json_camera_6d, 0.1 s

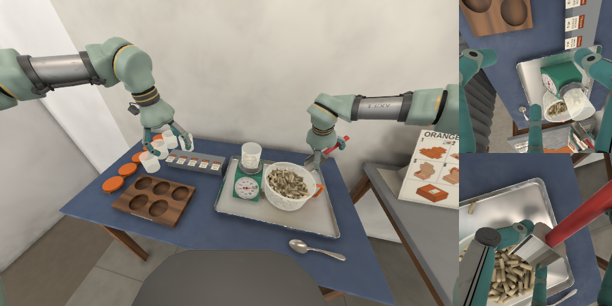R 354 -3 606, 38 49 78, 51 60 -62, 88, tips 0 -11 147, 67 41 145, -54 42 145. L -184 -32 501, 15 68 72, -13 -71 70, 96, tips 0 56 147, 48 -28 147, -49 -28 147. Base. Head 0 40. Camera 1369, 0 -76 -65
{"right": {"position": [0.354, -0.003, 0.606], "rotation": [0.774, -0.633, 0.023, 0.508, 0.598, -0.620], "gripper": 0.088, "thumb": [0.000, -0.011, 0.147], "index": [0.067, 0.041, 0.145], "middle": [-0.054, 0.042, 0.145]}, "left": {"position": [-0.184, -0.032, 0.501], "rotation": [-0.981, 0.193, 0.018, -0.126, -0.705, 0.698], "gripper": 0.096, "thumb": [0.000, 0.056, 0.147], "index": [0.048, -0.028, 0.147], "middle": [-0.049, -0.028, 0.147]}, "base": [0.000, 0.000, 0.000], "head": [0.000, 0.699]}

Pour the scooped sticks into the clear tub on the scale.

{"right": {"position": [0.329, -0.009, 0.591], "rotation": [0.774, -0.633, 0.023, 0.507, 0.597, -0.621], "gripper": 0.074, "thumb": [0.000, 0.012, 0.133], "index": [0.066, 0.031, 0.146], "middle": [-0.048, 0.021, 0.147]}, "left": {"position": [-0.185, -0.032, 0.501], "rotation": [-0.981, 0.193, 0.018, -0.126, -0.705, 0.697], "gripper": 0.096, "thumb": [0.000, 0.056, 0.146], "index": [0.049, -0.028, 0.147], "middle": [-0.049, -0.028, 0.147]}, "base": [0.000, 0.000, 0.000], "head": [0.001, 0.699]}
